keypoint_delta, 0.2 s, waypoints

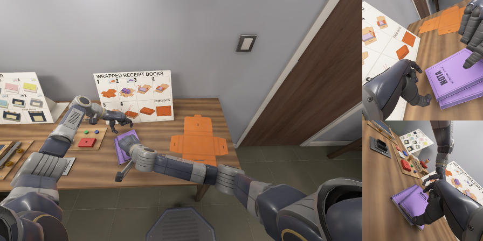R -257 588 306, -22 92 31, -73 -37 58, 53, tips 15 0 125, 15 93 125, 6 43 74, -10 40 66, -21 38 60. L -327 609 444, 9 99 -15, -85 0 -52, 45, tips 14 -6 121, 15 -88 122, 6 -44 75, -10 -40 66, -21 -39 59. Base. Head -4 50. Camera 651, 0 77 64, 100 0 0

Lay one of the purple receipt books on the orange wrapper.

R495501499499500500500499500t500501500i500500499m500500500r500500500l500500500 L498500501498500499506499503t500500500i500500500m500500500r500500500l500500500
